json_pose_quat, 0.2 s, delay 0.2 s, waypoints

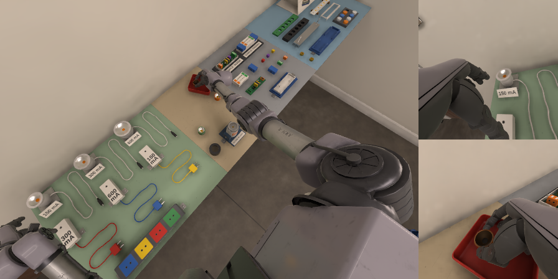R 689 -476 27, 47 47 -74, 64 -77 -8, 18, tips 16 24 124, 23 70 125, 5 45 63, -12 43 56, -28 40 50. L 589 419 157, 19 -3 -98, -88 -46 -15, 96, tips 15 12 123, 26 -105 124, 5 -106 125, -16 -106 122, -40 -102 103. Base. Camera 198 -41 793, 24 -27 -93, -74 -67 0
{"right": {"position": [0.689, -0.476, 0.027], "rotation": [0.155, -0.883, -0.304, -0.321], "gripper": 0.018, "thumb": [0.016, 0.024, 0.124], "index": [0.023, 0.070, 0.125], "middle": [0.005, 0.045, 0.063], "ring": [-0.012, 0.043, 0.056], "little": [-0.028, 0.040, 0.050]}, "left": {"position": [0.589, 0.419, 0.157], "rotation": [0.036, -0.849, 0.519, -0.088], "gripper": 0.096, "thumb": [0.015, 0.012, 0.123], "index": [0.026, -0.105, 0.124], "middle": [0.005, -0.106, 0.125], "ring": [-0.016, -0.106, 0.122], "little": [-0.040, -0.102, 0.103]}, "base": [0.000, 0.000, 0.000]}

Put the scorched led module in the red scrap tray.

{"right": {"rotation": [0.155, -0.883, -0.302, -0.324], "gripper": 0.004, "thumb": [0.018, 0.036, 0.121], "index": [0.022, 0.058, 0.122], "ring": [-0.012, 0.042, 0.056], "little": [-0.027, 0.040, 0.051]}, "base": [0.000, 0.000, -0.001]}
